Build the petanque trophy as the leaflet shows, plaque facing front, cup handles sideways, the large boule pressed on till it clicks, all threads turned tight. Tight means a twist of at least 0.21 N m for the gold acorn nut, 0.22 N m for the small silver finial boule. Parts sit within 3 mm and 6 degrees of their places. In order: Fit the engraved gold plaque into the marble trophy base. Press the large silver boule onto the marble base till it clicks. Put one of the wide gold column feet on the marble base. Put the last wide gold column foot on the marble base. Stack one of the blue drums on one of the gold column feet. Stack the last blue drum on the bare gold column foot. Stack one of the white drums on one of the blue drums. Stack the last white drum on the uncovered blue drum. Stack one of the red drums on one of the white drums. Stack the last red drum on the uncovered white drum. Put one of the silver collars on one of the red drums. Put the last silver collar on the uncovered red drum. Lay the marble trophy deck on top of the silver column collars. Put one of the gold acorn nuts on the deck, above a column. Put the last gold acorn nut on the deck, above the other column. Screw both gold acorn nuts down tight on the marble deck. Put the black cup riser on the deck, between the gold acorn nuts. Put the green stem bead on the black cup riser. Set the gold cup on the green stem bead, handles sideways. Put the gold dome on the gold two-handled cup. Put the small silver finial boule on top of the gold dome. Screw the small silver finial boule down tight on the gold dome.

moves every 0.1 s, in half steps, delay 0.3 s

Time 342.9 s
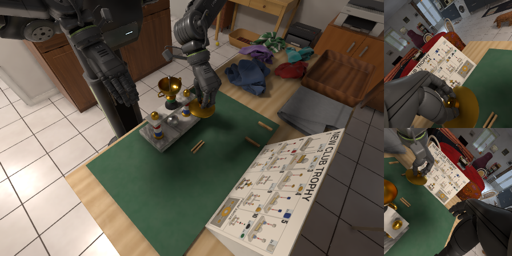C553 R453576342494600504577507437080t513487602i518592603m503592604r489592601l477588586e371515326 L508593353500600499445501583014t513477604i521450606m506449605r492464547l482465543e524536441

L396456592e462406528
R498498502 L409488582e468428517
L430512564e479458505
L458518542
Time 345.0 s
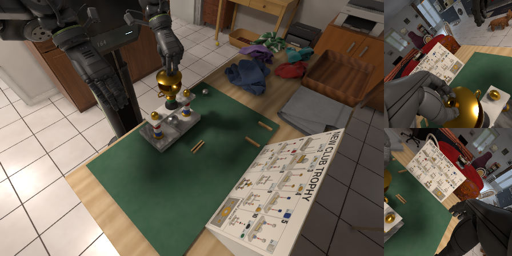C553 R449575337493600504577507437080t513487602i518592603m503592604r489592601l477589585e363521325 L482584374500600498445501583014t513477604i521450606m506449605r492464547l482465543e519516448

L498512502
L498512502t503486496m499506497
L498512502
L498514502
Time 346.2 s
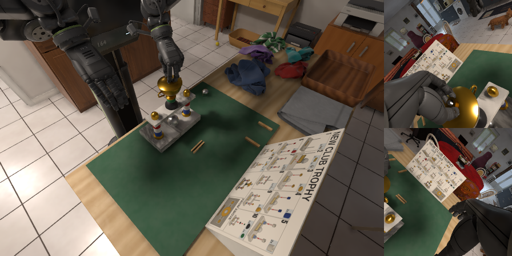C553 R449575337493600504577507437080t513487602i518592603m503592604r489592601l477589585e363521325 L482590374500600498445501583014t514477604i521450606m505450605r492464547l482465543e520520446

Lt500496499i499502499m500501499
Lt500501500i500499500m500499500
Lt500501500i500499500m500499500
Lt500502500i500498500m500498500
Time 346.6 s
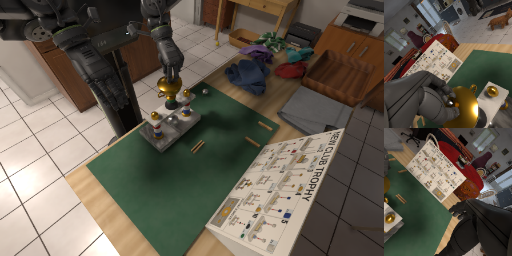C553 R449575337493600504577507437080t513487602i518592603m503592604r489592601l477589585e363521325 L482591374500600498445501583014t514477604i521450606m505449605r492464547l482465543e520520446

Lt500502500i500498500m500498500
Lt500505500i500494500m500494500r500500501l500500501
Lt500507500i500489499m500491500r500502503l501502502
Lt500504500i499491499r500501505l500502504
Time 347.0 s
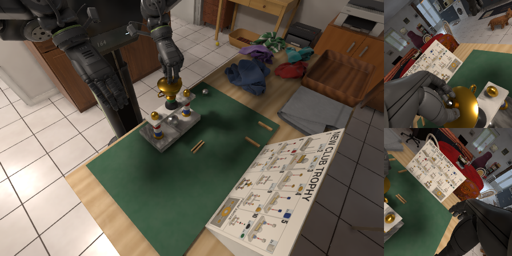C553 R449575337493600504577507437080t513487602i518592603m503592604r489592601l477589585e363521325 L482591374500600498445501583019t513479604i521448606m505447605r492464547l482465543e520520445

Lt500501500r500501503l500501503
Lr500500502
Lr500500502l500500501
L498496502l500500501
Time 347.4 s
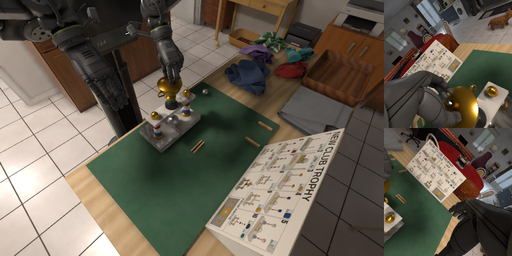C553 R449575337493600504577507437080t513487602i518592603m503592604r489592601l477589585e363521325 L482591374500600498445501583034t513485604i520438605m505438605r492466551l482467546e520520445

L501482504l500500501
L503468506r500500503l501500503e496480517
L518468514e503484534
L536480525e513496551
L562500542e527514575
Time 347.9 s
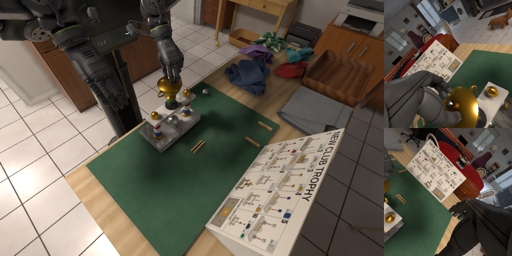C553 R449575337493600504577507437080t513487602i518592603m503592604r489592601l477589585e363521325 L482590374500600498445501583034t513484605i520437605m505438605r492466553l482467548e520520446

L585518555e534530596
L596538567e538546610
L600552577502500500500e535558616
L592566582e529564615
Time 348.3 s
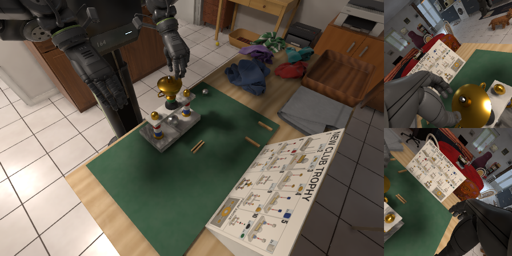C553 R449575337494600504577507437080t513487602i518592603m503592604r489592601l477589585e363521324 L488587378500600498445502583034t513484605i520437605m505438605r492466556l483467550e521519453

L585576583e520570612
L571586585e513584607
L561594586e507598608
L549602586502500500500e499610603
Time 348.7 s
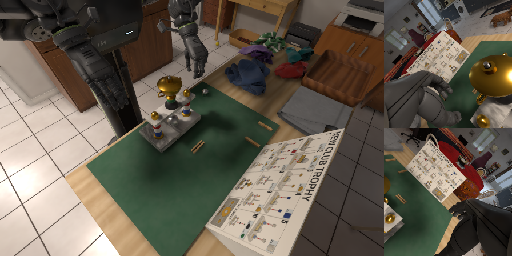C553 R449575337493600504577507437080t513487602i518592603m503592604r489592601l477589585e363521325 L504595389499600498445501584034t513484605i520437605m505438605r492466556l483467550e527527470

L541606589e488600601
L531608591e478594598
L523608592e471578593
Re504502499 L517610592e462572588
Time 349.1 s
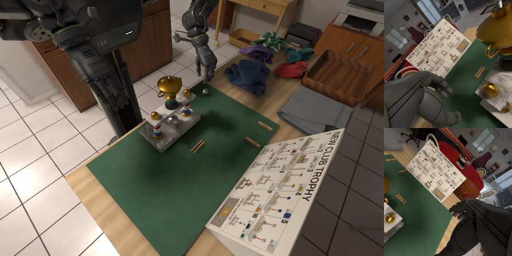C553 R449575337493600504577507437080t513487602i518592603m503592604r489592601l477589585e363521325 L513610402499600499445501584034t513484605i520437605m505438605r492466556l483467550e528541487

L513608593e457558581
L514604595e454546575
L513598593502500500500e457532565
L510582581
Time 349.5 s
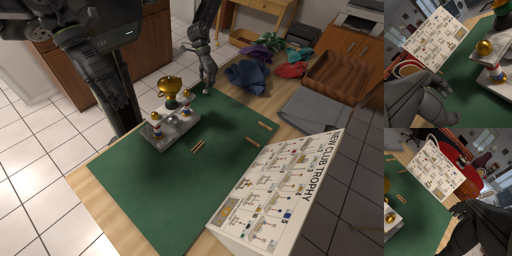C553 R449575338493600504577507437080t513487602i518592603m503592604r489592601l477589585e363521324 L517627415499600499445500584034t513484605i520437605m505438605r492466556l483467550e524554502

L508562568
L504538544
hold
hold
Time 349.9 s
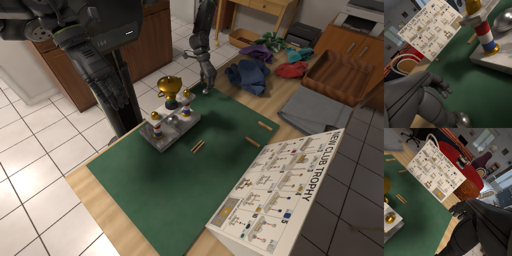C553 R449575338493600504577507437080t513487602i518592603m503592604r489592601l477589585e363521324 L519641429499600500445500584034t513484605i520437605m505438605r492466556l483467550e517560513

hold
hold
hold
hold
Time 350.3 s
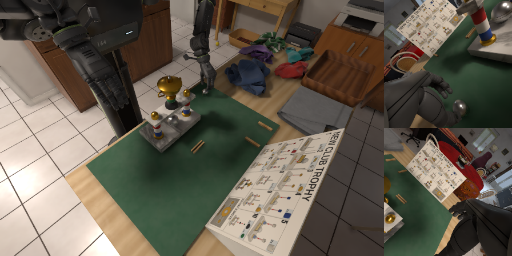C553 R450575337493600504577507437080t513487602i518592603m503592604r489592601l477589585e363521324 L520645433499600500445500584034t513484605i520437605m505438605r492466556l483467550e515561516

hold
L500500498
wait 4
Li500499501
Lt499506501i498493502m500507497
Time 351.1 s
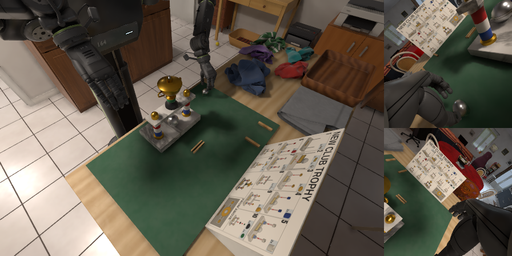C553 R450575338493600504577507437080t513487602i518592603m503592604r489592601l477589585e363521324 L520645433499600500445500584034t513484605i520437605m505438605r492466556l483467550e515561516

Lt499515501i496483501m499519483
Lt499522499i495479498m500524467
Lt500520498i494483497m501516464
Lm501506477
Li498496499
Lm500500497
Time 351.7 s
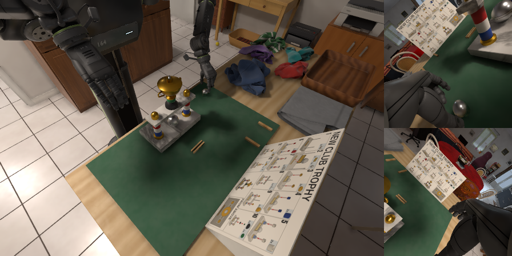C553 R449575338493600504577507437080t513487602i518592603m503592604r489592601l477589585e363521324 L520645433499600500445500584046t512498606i516421606m504457587r492466556l483467550e515561516

hold
L498500500t500492501i500505501m500500499
L498502500
Lt500493501i500505501
L500504502t500495500i500502500
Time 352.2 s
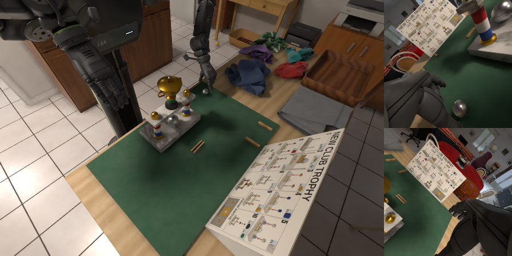C553 R449575338493600504577507437080t513487602i518592603m503592604r489592601l477589585e363521324 L520645433499600500445500584060t512510603i513412604m505463563r492466556l483467550e515561516

Lt500495500i500500499
L500504502500498498500i500498499
Lt500495500i500497498
L500504502t500496500i500496498
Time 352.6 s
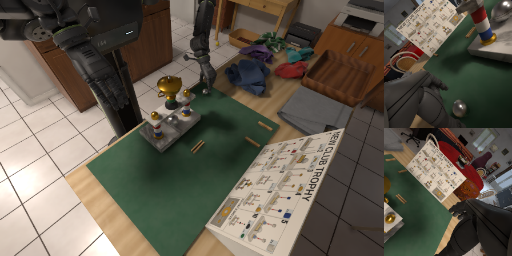C553 R449575338493600504577507437080t513487602i518592603m503592604r489592601l477589585e363521324 L520646433499600500445500584046t513501605i513421607m505463563r492466556l483467550e516561516

Lt500496500i500493498
L500504502t500496500i500492498
L500508500
L498516500t500497500
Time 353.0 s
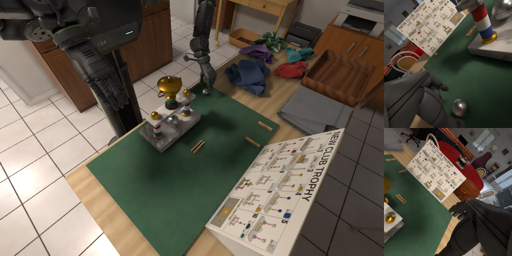C553 R449575338493600504577507437080t513487602i518592603m503592604r489592601l477589585e363521324 L520646433500600500444500583040t513495605i513423607m505463563r492466556l483467550e516562515

L498526502t500497500
L498536502t500497500
L500536502
L498530500t500498500
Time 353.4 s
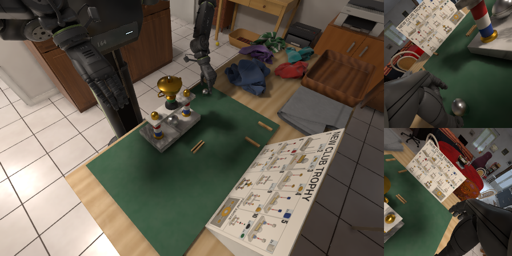C553 R449575338493600504577507437080t513487602i518592603m503592604r489592601l477589585e363521324 L521648433500600500445500583039t513492605i513417606m505463563r492466556l483467550e516562515

L500518500t500498500
Lt500498500
Lt500498500
hold
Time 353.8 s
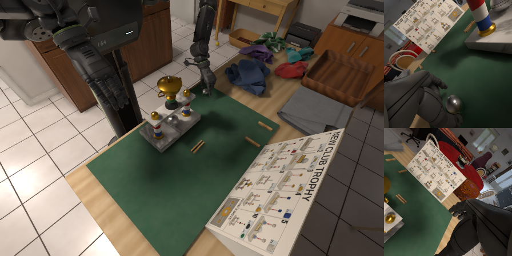C553 R450575338493600504577507437080t513487602i518592603m503592604r489592601l477589585e363521324 L521653433500600500444500583036t513489605i513417606m505463563r492466556l483467550e518564512

hold
Li500502501r500500499
Lt500496499i500507501m500500498r500500498l500500498
Lt500499500i500502500m500501500r499500500l499500500
Lt500499500i500501499m500500501l500500501
Lt500499500i500500499m500500501r500500501l500500501
Li500502499
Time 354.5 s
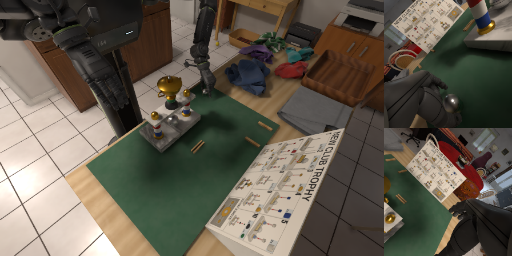C553 R449575338493600504577507437080t513487602i518592603m503592604r489592601l477589585e363521324 L521654433500600500444500583031t513486604i513420606m505463562r492466555l483467550e518564511

Lt500498500i500504500
Lt500498500i500505500
Lt500498500i500505500
Lt500498500i500505500
Lt500498500i500505500
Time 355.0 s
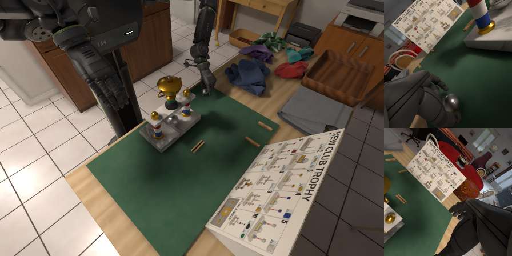C553 R449575338493600504577507437080t513487602i518592603m503592604r489592601l477589585e363521324 L521654433500600500444500583028t513484604i513423605m505463563r492466556l482467550e518564511

Lt500497500i500505500
Li500505500
Lt500497500i500505500
Lt500497500i500505500
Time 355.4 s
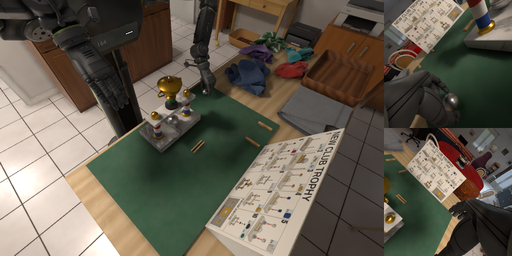C553 R449575338493600504577507437080t513487602i518592603m503592604r489592601l477589585e363521324 L521654433500600500444500583023t513482604i513430605m505463563r492466556l482467550e518564512

Lt500497500i500505500
Lt500501500i500502500
Lt500497499i500504499m500500499r500500499
Lt501492498i501509499m500500498r500500498l500500498
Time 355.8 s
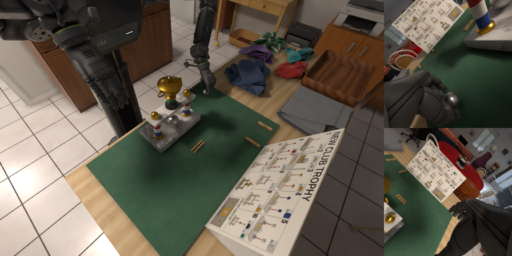C553 R449575338493600504577507437080t513487602i518592603m503592604r489592601l477589585e363521324 L521654433500600500444500583017t513479605i513436605m505463563r492466556l482467550e518564512

Lt501487497i501511498m500500497r500500497l501500498
Lt501488497l501500498
Lt501488497i501511498m500500497r500500498l501500498
Lr500500498l500500498
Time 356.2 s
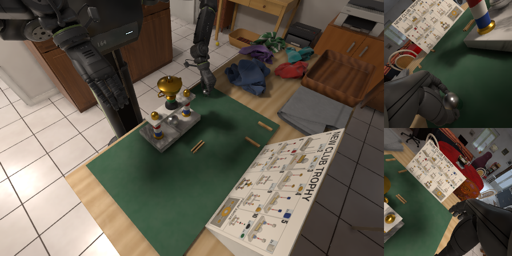C553 R450575338493600504577507437080t513487602i518592603m503592604r489592601l477589585e363521324 L521654433500600500444500583016t513479604i513438605m505463561r492466554l482467549e518564511

Li501512498m500500497r500500498l500500498
Lr500500498l500500498
hold
Lm500500498r500500498l500500498
L498490498
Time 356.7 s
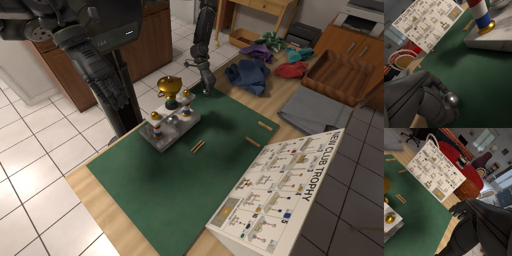C553 R450575338493600504577507437080t513487602i518592603m503592604r489592601l477589585e363521324 L521654433500600500444500583015t513478604i513438605m505463557r492466551l482467546e518564511

L499472492
L501446482m500499498r499499499l500499499
L501422464
L500402445
L496390432r500499499l500499499
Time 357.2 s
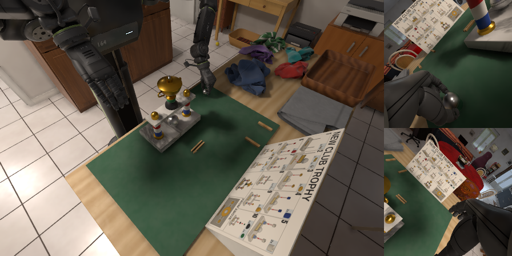C553 R450575338493600504577507437080t513487602i518592603m503592604r489592601l477589585e363521324 L521653433500600500444500583015t513478604i513438605m505463555r492466549l482467544e518564512

L491382424
L487382421e531470451
L481382420500498500500e536466438
L474384419500494500500e542460423
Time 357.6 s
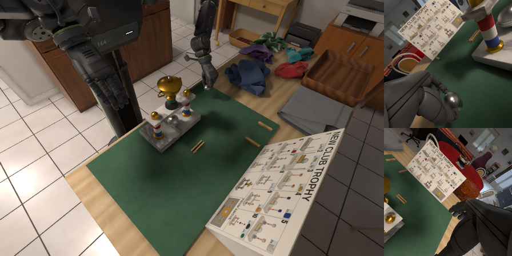C553 R449575338493600503577507437080t513487602i518592603m503592604r489592601l477589585e363521324 L521640426500600500444500583015t513478604i513438605m505462553r491465548l482466543e519561511

L466384418500490500500e540454411
L460388419500488500500e536450398
L452390420500486500500
L444394419500486500500e525432381
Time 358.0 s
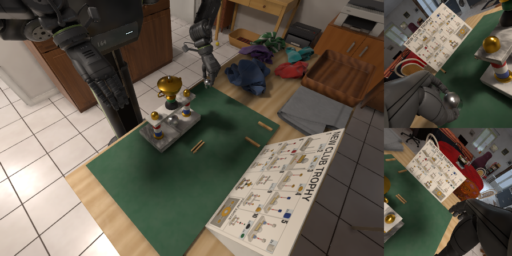C553 R450575338493600503577507437080t513487602i518592603m503592604r489592601l477589585e363521324 L519622413500600500443500582015t513478604i513438605m505462553r492465547l482465543e524556503

L438396418500486500500e514408373
L430402419500486500500e497384365
L422408422500486498500e472360363
L413414426500486498500e448350364
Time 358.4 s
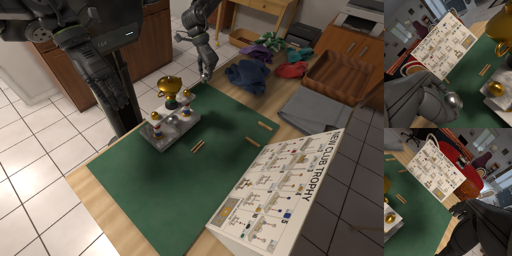C553 R450575337493600503577507437080t513487602i518592603m503592604r489592601l477589585e363521325 L513605400500600500438500578015t513478604i513438605m505462553r492465547l482465543e529548487

L405422429500486498500e425346371
L398432434500484500500e402352379
L399446442500486500500e390368392
L411466454500488500500e395396412
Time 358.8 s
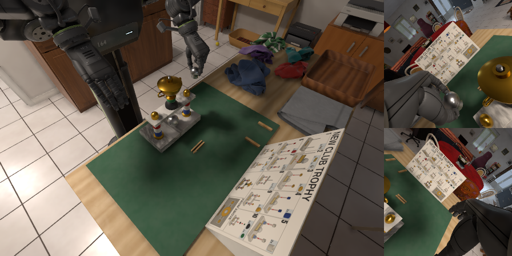C553 R450575337493600504577508437080t513487602i518592603m503592604r489592601l477589585e363521324 L502590387500600500432500573015t513478604i513438605m505462553r492465547l482465543e527529466

L431482469500492500500e414428435
L458492486e446460461
hold
hold
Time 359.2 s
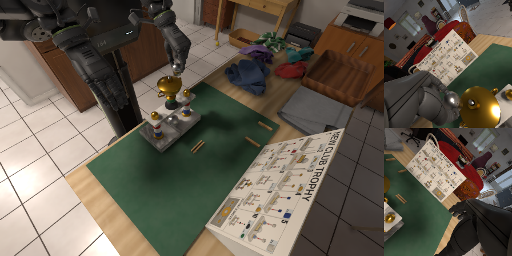C553 R449575337493600504577507437080t513487602i518592603m503592604r489592601l477589585e363521324 L487581377500600500427500568015t513478604i513438605m505462553r492465547l482465543e512507449

hold
hold
hold
hold
